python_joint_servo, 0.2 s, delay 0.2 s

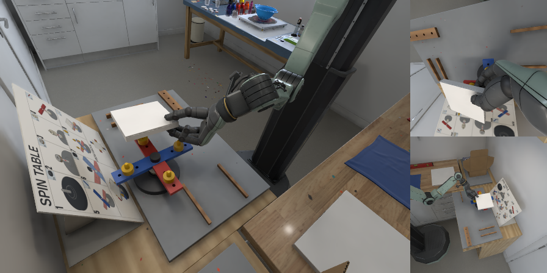R joints -16 23 94 -38 -92 -128, 708 -19 204, 69 -70 -14, -10 11 -99, 12, tips 23 42 148, 30 75 148, 10 71 150, -13 51 67. Torso joints 779. Base. Camera 933 363 606, -49 -50 -71, -79 61 11
arm.servo_j([-0.283, 0.403, 1.648, -0.666, -1.599, -2.241])
arm.gripper.move(0.012)
arm.move_thumb(0.023, 0.042, 0.148)
arm.move_index(0.030, 0.075, 0.148)
arm.move_middle(0.010, 0.071, 0.150)
arm.move_ring(-0.013, 0.051, 0.067)
torso.move(0.779)
base.move(0.000, 0.000, 0.000)

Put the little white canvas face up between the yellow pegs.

arm.servo_j([-0.407, 0.458, 1.460, -0.751, -1.576, -2.112])
arm.gripper.move(0.000)
arm.move_thumb(0.019, 0.069, 0.137)
arm.move_index(0.029, 0.068, 0.146)
arm.move_middle(0.007, 0.053, 0.142)
arm.move_ring(-0.013, 0.051, 0.068)
